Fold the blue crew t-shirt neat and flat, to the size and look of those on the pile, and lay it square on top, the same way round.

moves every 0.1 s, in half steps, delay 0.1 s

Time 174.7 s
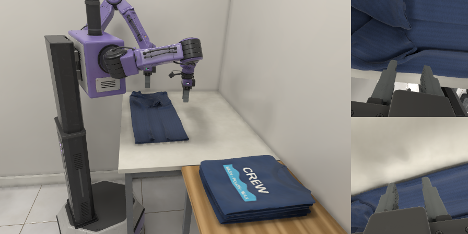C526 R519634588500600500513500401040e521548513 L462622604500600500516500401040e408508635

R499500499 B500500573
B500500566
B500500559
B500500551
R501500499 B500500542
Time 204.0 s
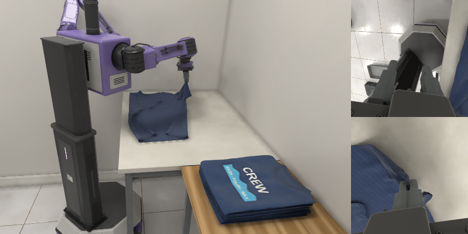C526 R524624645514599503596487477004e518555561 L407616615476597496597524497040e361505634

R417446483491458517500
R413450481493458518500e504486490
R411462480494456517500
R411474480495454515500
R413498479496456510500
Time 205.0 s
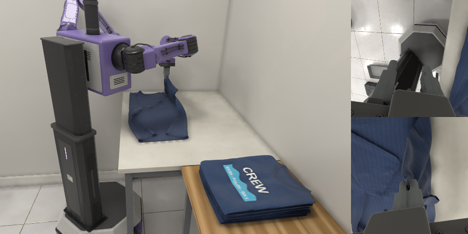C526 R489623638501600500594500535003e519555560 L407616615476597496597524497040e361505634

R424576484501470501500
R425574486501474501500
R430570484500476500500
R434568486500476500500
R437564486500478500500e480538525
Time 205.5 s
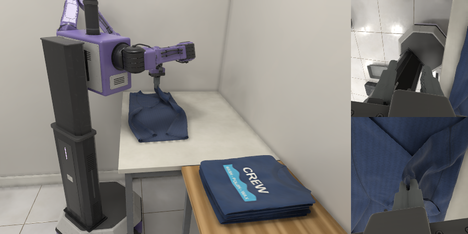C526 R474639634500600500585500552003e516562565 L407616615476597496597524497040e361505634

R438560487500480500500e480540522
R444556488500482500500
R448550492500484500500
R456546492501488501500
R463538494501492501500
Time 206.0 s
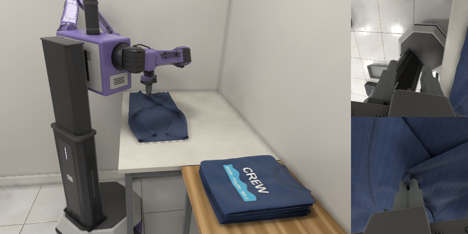C526 R463650632500600500578500563003e511569569 L407616615476597496597524497040e361505634

R470528495
R479520495500498500500
R487512498
hold
hold
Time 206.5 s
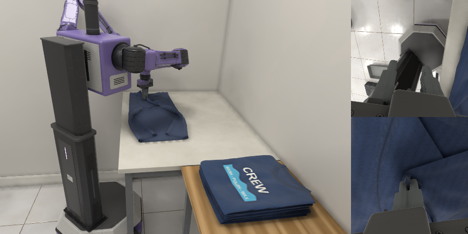C526 R459655632500600500577500564003e509571571 L407616615476597496597524497040e361505634

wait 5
R500500494
R499500490500500500510
R496502487500500500506
R493502487500500500503
R492502489
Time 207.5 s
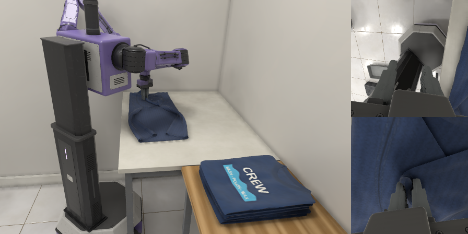C526 R458655630500600500577500564009e510571571 L407616615476597496597524497040e361505634

R489502488500500500510e501504499
R487502490e500506500
R486502488500500500508
R486502488
R483500488
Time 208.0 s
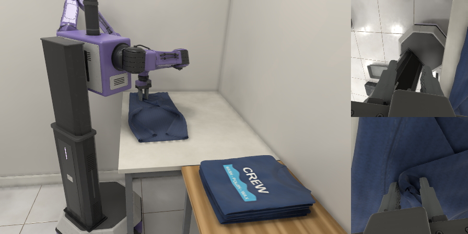C526 R456655628500600500577500564034e510572571 L407616615476597496597524497040e360506634

R480500485
R475500483
R472498480
R471496478500500500503e497498503
R471488478e497494503
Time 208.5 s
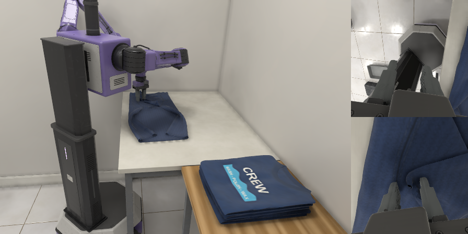C526 R451655625500600500577500564034e509571572 L407616615476597496597524497040e361506634

R475480480e499494501
R480464485
R489450488500502500500
R503430492500512500500
R517418489499522501503e520444481 L500500500
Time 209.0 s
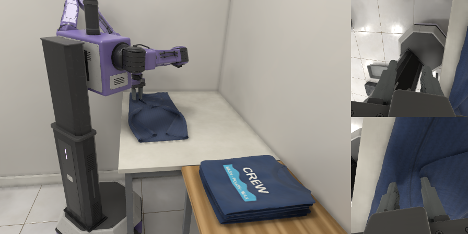C526 R447649621500600500577499564037e509566571 L407616615476597496597524497040e361505634

R534406484499534501500e530434465
R541406477499536501500e533436457
R534430481500528500500e523450467
Re515476480
hold
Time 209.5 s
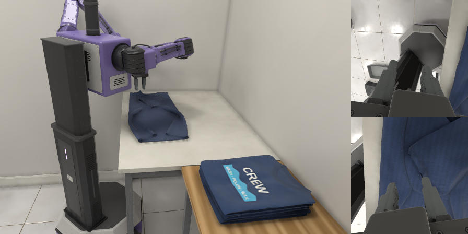C526 R453632618500600501589500547040e515555565 L407616615476597496597524497040e361506634

hold
hold
hold
B500500497
B499500489
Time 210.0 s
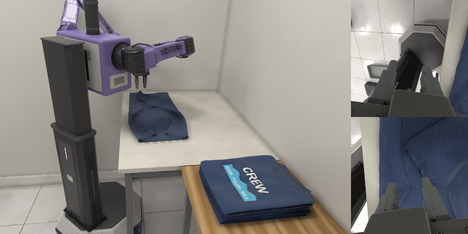C526 R454631618500600500589500546040e515555564 L407616615476597496597524497040e361505634

B497500477
R501500499 L501500499 B495500464
B493500453
R501498496500502500500 B492500443
B490501434
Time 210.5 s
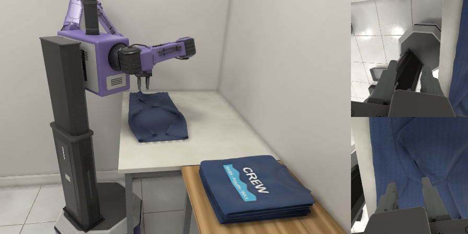C526 R461631610500600500593500535040e516555547 L414616612476597499596524487040e372505636

L501500499 B489501426
R501500499 B489501421
B489501419
B489501417
B488501418
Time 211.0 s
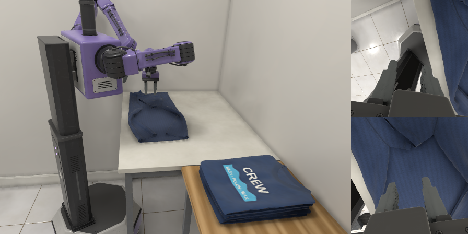C526 R473631587500600500600500508040e509555511 L429616601476597505589524462040e396505636

B489501420
B489501425
B490501431
B491501439
R499500501 B493500448
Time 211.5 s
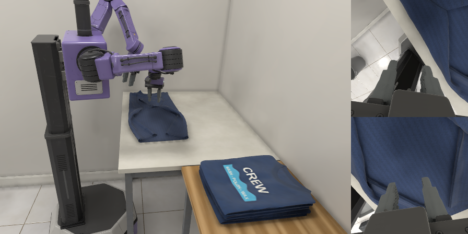C526 R479631561500600500598500482040e494555480 L440616588479597512576524439040e417505630

B495500459
L500500503 B496500471
R500500503 B498500484
R500500503500498500500
hold
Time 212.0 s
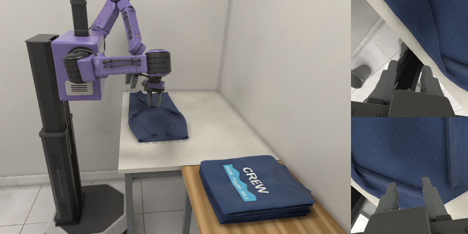C526 R479631551500600500596500471040e487555470 L444616581480597514568524431040e424505626

R500500503
hold
hold
hold
R500504486500490500500 L511514512500490497506
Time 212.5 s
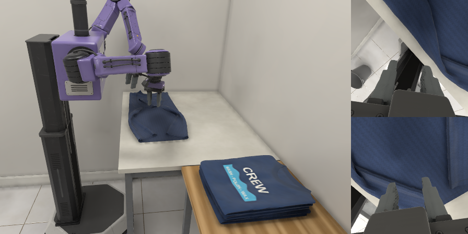C526 R479631551500600500596500472040e487555470 L444616581480597514568524431040e424505627

R502510473500478500500 L522528523500478494512
R502514462500470500500 L532542533499468490500
R504516458500466500500 L536546537499464490507
R502516453500462500500e495522452 L539550540497462489500e517514509
R502516451500460500500e493524449 L542554543497458489508e522518509
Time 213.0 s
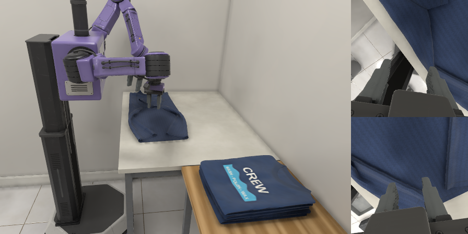C526 R480633545500600500599500488040e487557463 L449623587482598510580520444059e426507627

R502518448500458500500e491526445 L543556548499456487500e524520508
R504520446500458500500e488524447 L547558549499454487508
R504520443500456500500e486522445 L549560550499454487500e530520499
R504520443500456500500e483522445 L549560550499454487507e533522496
R504520443500456500500e481520446 L544560549499456487500e530526496
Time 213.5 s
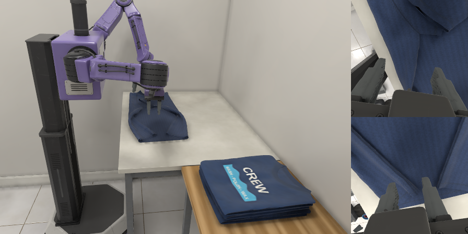C526 R480637534500600501598500518040e484562451 L458635596488599504595512472081e433511628

R504518446499458499500e481518449 L544556549500458486507e531524495
R502516451499460499500e480516453 L543552545500460486500e524516496
R502516453497462500500e480516456 L542550543499460487505e533524494
R502516456499464501500 L537546539499462490500e533524494
R502514459499468501500 L535546536499466490500e536526491
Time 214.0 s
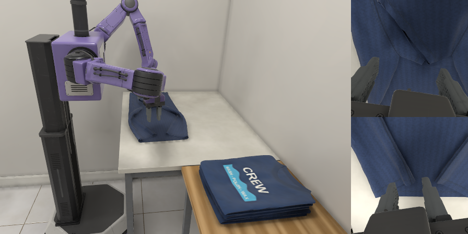C526 R481641524500600500589500546040e480566441 L467646606496600500600504502094e439517628

R501510472500478500500 L525550526
L514552514
L503548506501496499500
L500540500
R500500500 L499526499
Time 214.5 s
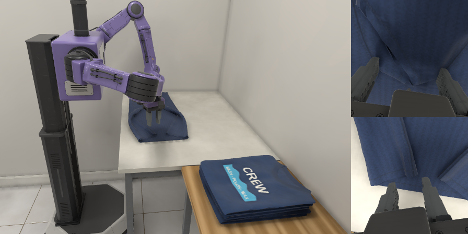C526 R481642519500600500582500557040e478567438 L471657610500600500599500515094e447523624

hold
hold
hold
hold
R498532510500492500503
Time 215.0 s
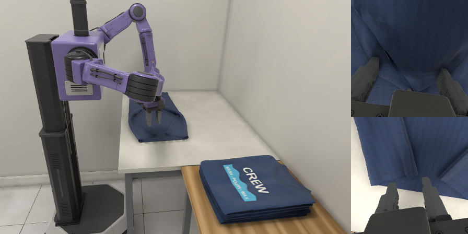C526 R481642519500600500582500557040e478567438 L471659610500600501599500515094e448524622

R495560518500486500500
R495580521500486500500
R497574520e509542527
R498560510e504536518
R499542504500500500492e500528508
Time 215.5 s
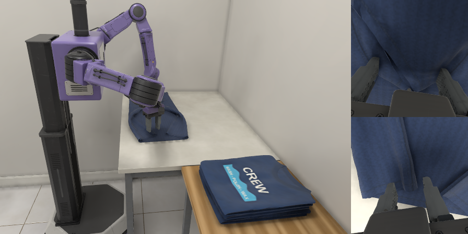C526 R481654522500600500578500562043e480574443 L471659610500600500599500515094e448524622

R497524500
R496512499500500500493
R493504496
R492500494500500500490
R493500493500500500490
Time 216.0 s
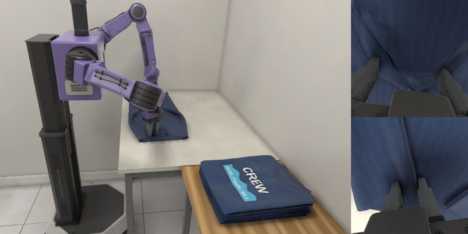C526 R480659522500600500578500562019e479576443 L471659610500600500599500515094e449524622

R494500494500500500493
R494502494
R493500493500500500495
R493500493
R492500494
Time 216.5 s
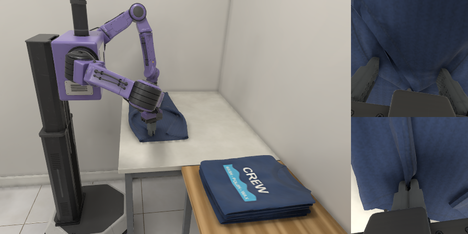C526 R478658521500600500578500562005e479575442 L471659610500600500599500515094e449524622

R492502494
R493502496
R496500496
R497500497
hold
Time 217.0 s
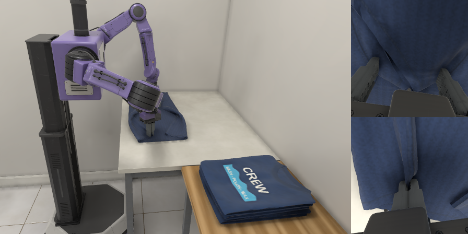C526 R477658520500600500578500562005e478575441 L471659610500600500599500515094e449524622

hold
hold
R499490499500504500500
R496478496500508500500
R493466487500518500500
R489458480500528500500
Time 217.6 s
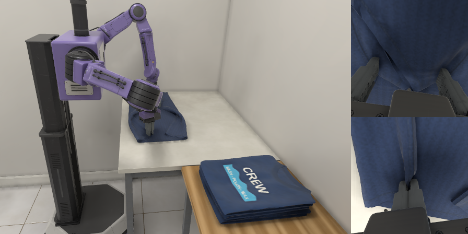C526 R476656519500600500581500559005e478573440 L471659610500600500599500515094e449524622

R488456473500536500500e482476464
R486460469500540500500e478482463
R487470466500540500500
R489482466500540500495
R494496470500538500500
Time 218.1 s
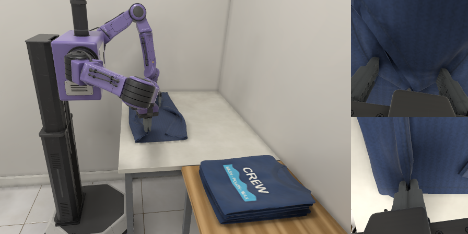C526 R474648513500600500594500535003e474569432 L471659610500600500599500515094e448524622

R498506474500534500500
R502508484499522501500
R500504492499512501500
hold
R500500500
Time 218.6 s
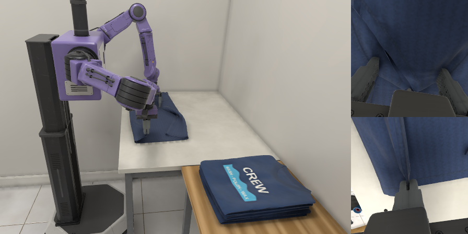C526 R473649509500600500598500520003e472569429 L471659610500600501599500515094e448524622

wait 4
R508504500500504500500
R516510499500508500500
R524518499500510500500
R528526501
R528530501
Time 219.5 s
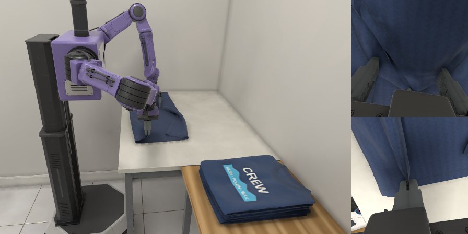C526 R476651509500600500599500516003e472570430 L471659610500600500599500515094e448524622

R527532502501502499500e503520509
R521526502
R513520502500502500510
R510512502500500500506
R508508503500500500511
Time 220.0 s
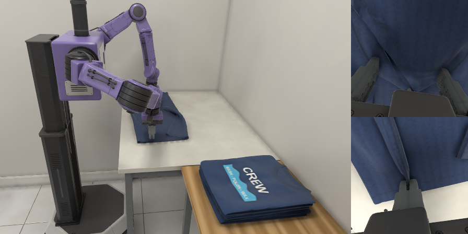C526 R480656510500600500599500515012e473572431 L471659610500600501599500515094e448524622

R511504503
R513504502500500500511
R516502502
R517500503500500500505
R520500503
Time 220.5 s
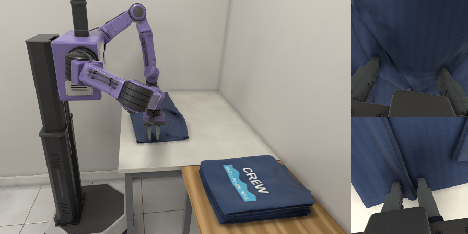C526 R483657510500600500599500515031e473572432 L471659610500600501599500515094e448524622

R523500503
R527500505
R532498505
R534496506
R535492505500500500503e505500509
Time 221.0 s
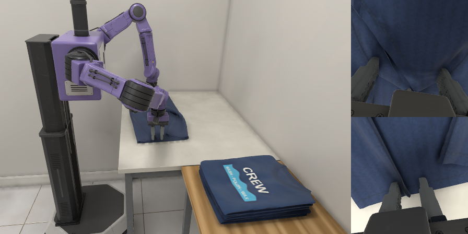C526 R488657511500600500599500515032e475572434 L471659610500600501599500515094e448524622

R531484506e504496504
R528472506500502500504e503494503
R524454513500514500500
R522440526499526499504
R523438539499538499500
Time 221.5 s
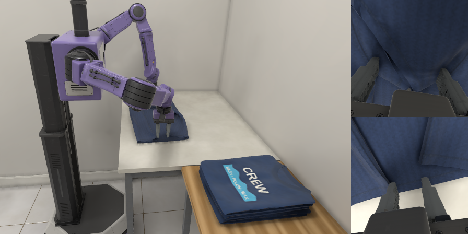C526 R494652513500600500599500511042e476569436 L471659610500600501599500515094e448524622

R525446546500540500500
R523462547500542500500
R520476541500540500500e520486539
R514488529500530500500e514494526
R507494516e505502511
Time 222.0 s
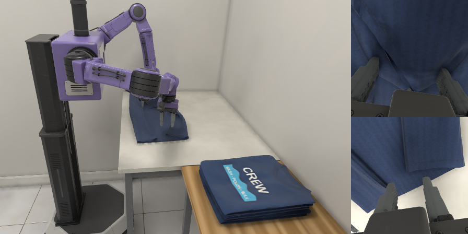C526 R499643521500600500599500483042e481564443 L471659610500600501599500515094e448524622

hold
hold
hold
R504532504500502500500
R507560510500504500500
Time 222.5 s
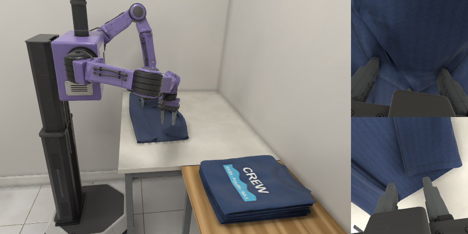C526 R499642523500600500598500478042e481565444 L471659610500600501599500515094e448524622

R507580513
R505576511e507538521
R501560507e503536514
R501544504501502499493
R504524501
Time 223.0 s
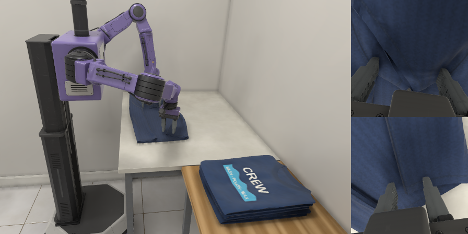C526 R500656524500600500597500476040e482572448 L471659610500600500599500515094e448524622

R507512499500500500493
R509502497500500500500
R509500497500500500490
R509500497500500500490
R510502499500500500492
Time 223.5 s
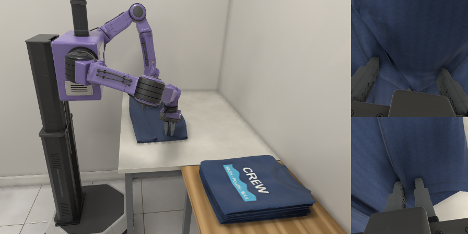C526 R502658524500600500597500476018e482573448 L471659610500600500599500515094e448524622

R511502497
R510500499500500500497
R509500497
R509500497500500500495
R510502496
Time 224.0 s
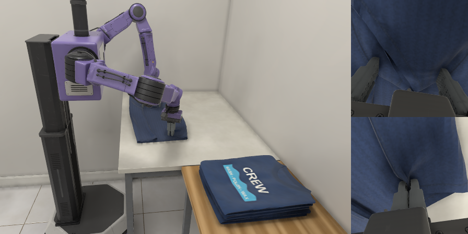C526 R503658524500600500597500476004e482573449 L471659610500600500599500515094e448524622

R511502497
hold
hold
hold
R500500500
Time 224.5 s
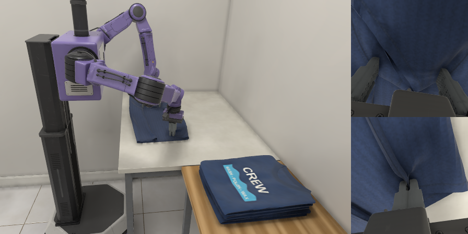C526 R505658523500600500597500476004e482573449 L471659610500600501599500515094e448524622

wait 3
R504490499500496500500
R507478496500492500500
R514466492500484500500
R520458489500474500500e496486487
R529456484500466500500e493488481
R533460479500460500500
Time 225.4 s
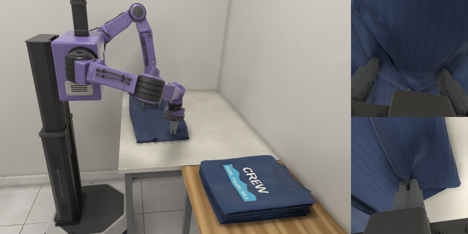C526 R507653522500600500599500486004e482570447 L471659610500600500599500515094e448524622

R534470475500460500500
R532480475500462500500
R525494476500468500500
R515506480500472500500
R504510487
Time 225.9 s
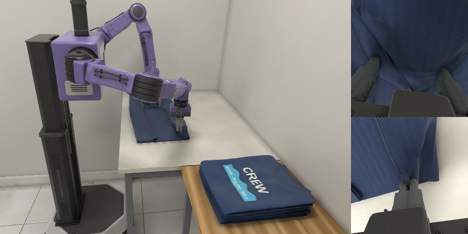C526 R514648517500600500599500512004e480569443 L471659610500600500599500515094e448524622

R500506494499490499500
R500502497
hold
hold
R500500500
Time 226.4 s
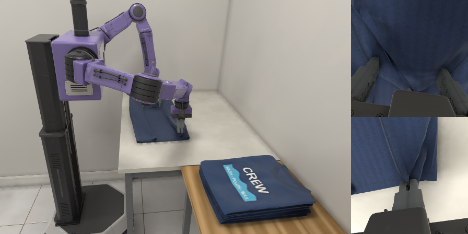C526 R514649516500600500598500518004e480569443 L471659610500600500599500515094e448524622

hold
R496502499
R489506494
R480514491
R476522490e490516484
R473528492
R473532495
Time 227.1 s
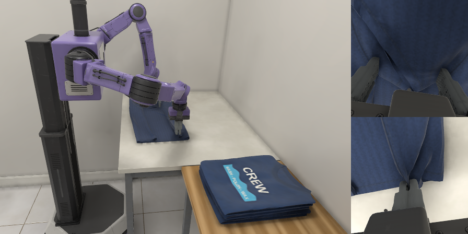C526 R510652515501600500598499518004e479571441 L471659610500600500599500515094e448524622

R476530495
R480524497
R487516498501500501510
R490510498501500501505
R490506498
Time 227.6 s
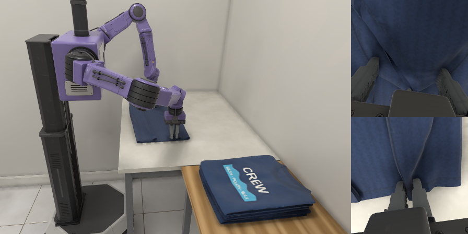C526 R506657514500600500598500518009e478573440 L471659610500600500599500515094e448524622

R487504498500500500507
R484502498500500500518
R484502498
R483500497500500500504
R482498498
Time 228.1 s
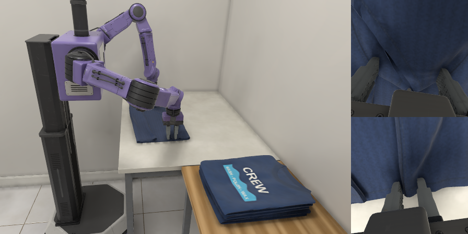C526 R504657513500600500598500518030e478573439 L471659610500600500599500515094e448524622

R477498497
R476496495
R473496495
R473492495
R475484497499500501503e495496491 L500492500
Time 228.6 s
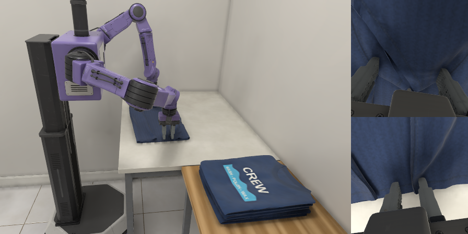C526 R498657513500600501598500518030e477572437 L471659610500600501599500515094e448524622

R480472497e493492487 L500478500
R482456498500506500504e493482487 L501456499500504500494
R482438498500516500500e492472483 L504434493500512500500
R482438498500522500500 L504434490500516500496
R487456498 L503454492
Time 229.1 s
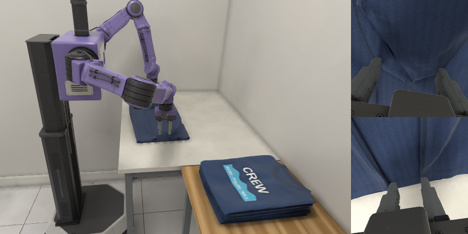C526 R495647512500600500599500512036e475568434 L471650609500600500599500510090e442518626

hold
hold
hold
hold
L497500500
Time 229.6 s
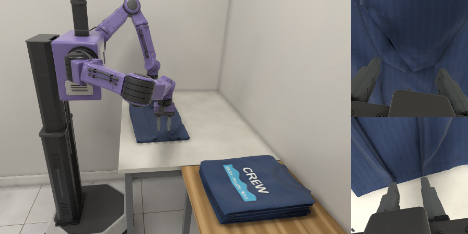C526 R494645512500600500600500508036e475567433 L472647609500600500600500508090e440517628

hold
hold
hold
hold
hold
R491494503500506500500 L511494497500506500497
